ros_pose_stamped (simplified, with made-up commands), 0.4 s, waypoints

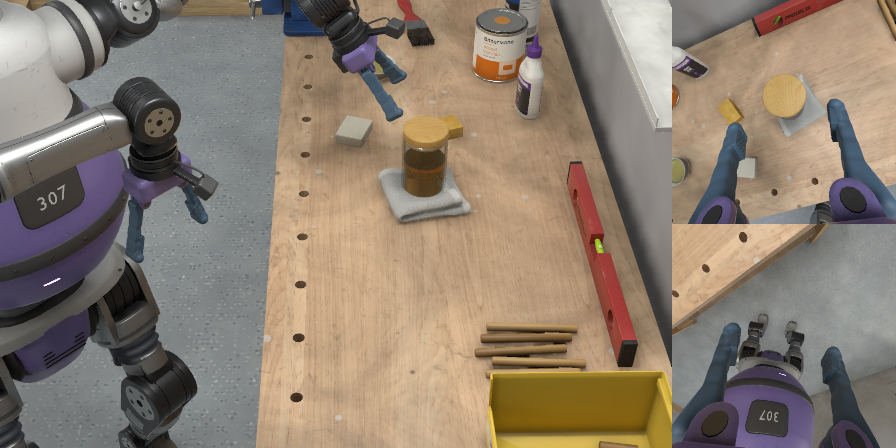R 444 29 224, 0 0 -100, 0 -100 0, 100. L 426 529 213, 44 36 -82, 63 -78 0, 100. Camera 1396 -564 1167, -54 53 -65, 71 71 -2
right_pose: {position: {x: 0.4441, y: 0.0293, z: 0.2236}, orientation: {x: -1.000, y: 0.001, z: 0.000, w: 0.001}}
right_gripper: {position: 0.1000}
left_pose: {position: {x: 0.4264, y: 0.5292, z: 0.2129}, orientation: {x: -0.900, y: -0.318, z: -0.283, w: 0.101}}
left_gripper: {position: 0.0996}

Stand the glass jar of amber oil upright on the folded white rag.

finished: true
